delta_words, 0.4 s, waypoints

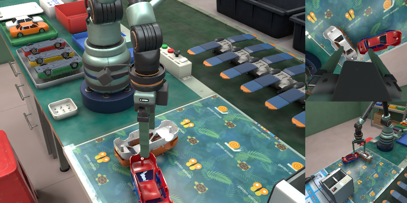R -13 476 542, 0 100 1, -13 0 -99, 80. Camera 581, 0 58 82, 100 1 0

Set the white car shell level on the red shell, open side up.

R left 2 down 6 away 40 ccw 30
